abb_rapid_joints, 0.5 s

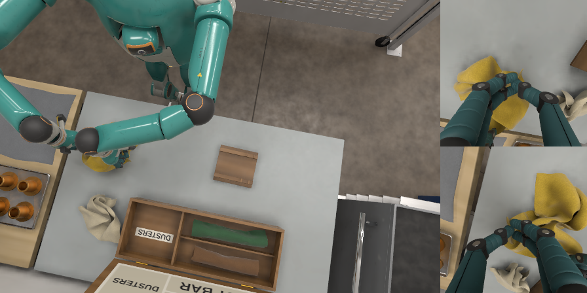R joints 89 52 -70 92 87 -88 -59, 513 -154 930, 3 0 -100, -47 88 -2, 0, tips 0 -7 145, 12 2 147, -12 4 146. L joints 99 29 -77 76 -91 85 85, 518 -5 929, 5 0 -100, 95 31 4, 0, tips 0 4 144, 12 -1 145, -12 1 144. Torso joints 469. Base. Camera 558 356 1804, -16 -3 -99, -20 98 0
T_ROB_R: MoveAbsJ [88.7,52.4,-70.1,92.5,87.3,-87.7,-59.2], vmax, fine, tool0;
T_ROB_R: g_MoveTo 0.0;
T_ROB_R: Set_thumb [0.0,-7.5,145.1];
T_ROB_R: Set_index [11.5,2.2,146.6];
T_ROB_R: Set_middle [-11.5,3.8,146.0];
T_ROB_L: MoveAbsJ [99.1,29.4,-77.2,76.2,-90.8,84.8,85.2], vmax, fine, tool0;
T_ROB_L: g_MoveTo 0.0;
T_ROB_L: Set_thumb [0.0,3.9,144.3];
T_ROB_L: Set_index [11.5,-1.4,145.5];
T_ROB_L: Set_middle [-11.5,1.1,144.1];
Set_torso [468.9];
Set_base [0.0,0.0,0.0];

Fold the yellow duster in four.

T_ROB_R: MoveAbsJ [92.1,52.6,-68.4,93.0,87.9,-90.0,-76.4], vmax, fine, tool0;
T_ROB_R: Set_thumb [0.0,17.5,130.2];
T_ROB_R: Set_index [11.5,-18.5,134.4];
T_ROB_R: Set_middle [-11.5,-15.2,135.3];
T_ROB_L: MoveAbsJ [101.3,35.8,-75.8,81.7,-89.9,87.2,80.3], vmax, fine, tool0;
T_ROB_L: Set_thumb [0.0,-19.1,129.6];
T_ROB_L: Set_index [11.5,17.4,135.0];
T_ROB_L: Set_middle [-11.5,15.0,135.8];
Set_base [0.0,0.1,0.0];
